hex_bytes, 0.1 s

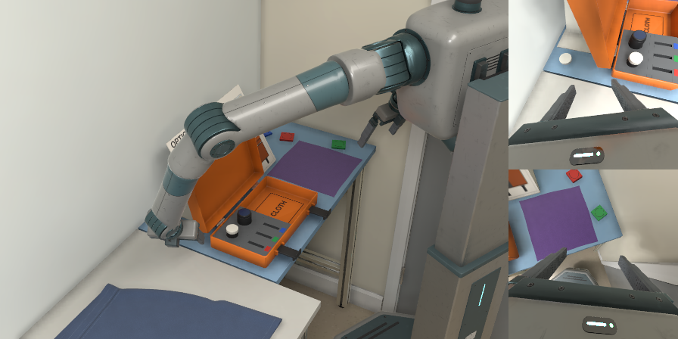R 410 1193 1873, -23 91 35, 83 0 56, 128. L -197 1263 1439, 11 77 62, 99 -4 -12, 88. Base. Camera 1337, 0 58 82, 100 0 0

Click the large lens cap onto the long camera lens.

80080080080080080000085A7198647C3837869504800800800
